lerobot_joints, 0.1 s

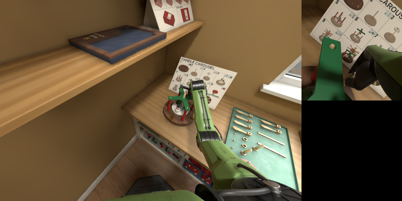R joints 35 19 81 -82 27, 642 -353 90, 2 -1 -100, 84 -55 2, 3, tips 16 33 125, 16 58 126, 6 44 67, -10 41 60. Torso joints 668. Base. Camera 129 -8 642, 68 -6 -73, -9 -100 0
{"j1.pos": 34.6, "j2.pos": 19.5, "j3.pos": 81.0, "j4.pos": -82.0, "j5.pos": 27.0, "grip.pos": 3, "thumb_x.pos": 16.0, "thumb_y.pos": 33.2, "thumb_z.pos": 124.6, "index_x.pos": 15.9, "index_y.pos": 58.2, "index_z.pos": 125.9, "middle_x.pos": 6.3, "middle_y.pos": 44.1, "middle_z.pos": 67.3, "ring_x.pos": -9.8, "ring_y.pos": 41.2, "ring_z.pos": 59.9, "t1.pos": 667.7, "forward.pos": 0.0, "left.pos": 0.0, "turn_left.pos": 0.0}

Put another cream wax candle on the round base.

{"j1.pos": 34.5, "j2.pos": 19.5, "j3.pos": 81.1, "j4.pos": -82.0, "j5.pos": 27.0, "grip.pos": 0, "thumb_x.pos": 16.0, "thumb_y.pos": 34.2, "thumb_z.pos": 124.6, "index_x.pos": 15.9, "index_y.pos": 57.2, "index_z.pos": 125.9, "middle_x.pos": 6.1, "middle_y.pos": 43.9, "middle_z.pos": 67.8, "ring_x.pos": -9.8, "ring_y.pos": 41.2, "ring_z.pos": 59.8, "t1.pos": 667.7, "forward.pos": 0.0, "left.pos": 0.0, "turn_left.pos": 0.0}
